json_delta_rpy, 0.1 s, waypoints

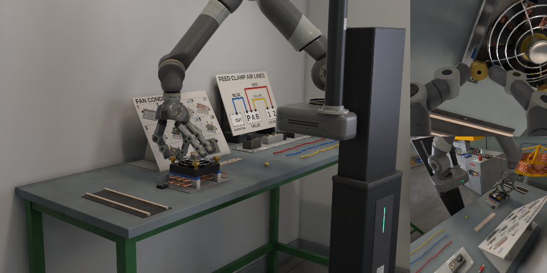R 399 397 107, 0 0 -100, -91 -41 0, 21, tips 0 -22 176, 30 124 157, 0 22 179, -30 124 157. Base. Camera -866 1416 466, 72 -67 -18, -68 -73 0

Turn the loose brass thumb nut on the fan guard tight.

{"arm": {"position": {"x": -0.9, "y": -0.7, "z": -1.5}, "rotation": {"roll": 0.0, "pitch": 0.0, "yaw": -11.0}, "grip": 0.03, "thumb": {"thumb_x": 0.0, "thumb_y": 2.6, "thumb_z": -1.1}, "index": {"index_x": 0.0, "index_y": -7.0, "index_z": 6.0}, "middle": {"middle_x": 0.0, "middle_y": -8.2, "middle_z": -2.9}, "ring": {"ring_x": 0.0, "ring_y": -7.0, "ring_z": 6.0}}, "base": {"forward": 0.4, "left": 0.2, "turn_left": 0.0}}
